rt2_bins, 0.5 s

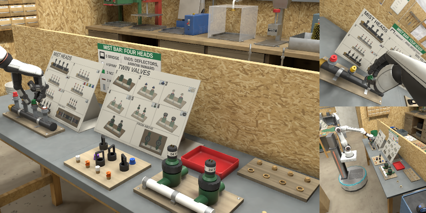R 523 144 123, 8 0 -100, 99 8 8, 18, tips 21 47 177, 34 86 178, 9 87 178, -14 58 93, -30 56 84. Base. Camera 95 -1225 581, 59 73 -35, 77 -63 0

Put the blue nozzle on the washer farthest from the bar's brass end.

0 138 85 149 128 128 123 220 128 128 128 128 128 128 128 128 128 128 128 128 128 128 128 128 128 128
